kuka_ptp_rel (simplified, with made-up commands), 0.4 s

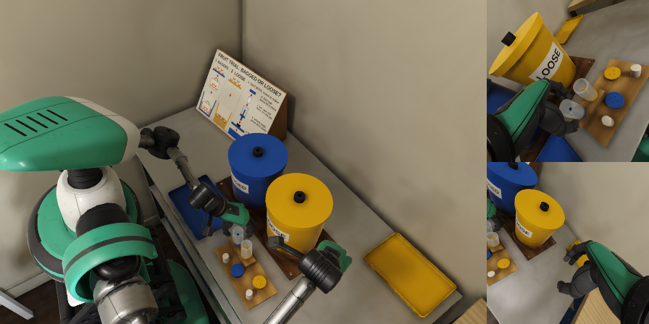R joints 77 86 -50 103 101 -76 -12, 469 -383 1085, -4 -2 -100, 86 50 -4, 44, tips 15 17 124, 24 76 125, 7 76 125, -10 40 66, -21 39 59. L joints 59 16 -77 116 23 -90 64, 388 -98 872, -1 0 -100, -93 38 1, 48, tips 15 -15 124, 24 -78 125, 7 -78 125, -10 -41 66, -22 -39 60. Torso joints 250. Base. Camera 154 -632 1898, 28 59 -76, 90 -43 0

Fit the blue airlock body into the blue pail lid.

L: GRIP(36.8)
L: SET_thumb({thumb_x -0.1, thumb_y -7.9, thumb_z 0.0})
L: SET_index({index_x 0.0, index_y 8.1, index_z 0.0})
L: SET_middle({middle_x 0.0, middle_y 8.1, middle_z 0.0})
